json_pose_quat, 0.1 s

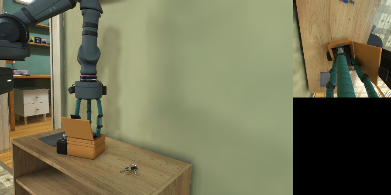R 406 160 92, 1 0 -100, -4 -100 0, 66. Camera 384 -649 351, 30 94 -14, 96 -29 4
{"arm": {"position": [0.406, 0.160, 0.092], "rotation": [0.001, -1.000, 0.020, -0.003], "gripper": 0.066}}

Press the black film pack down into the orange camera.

{"arm": {"position": [0.406, 0.160, 0.089], "rotation": [0.001, -1.000, 0.019, -0.004], "gripper": 0.060}}
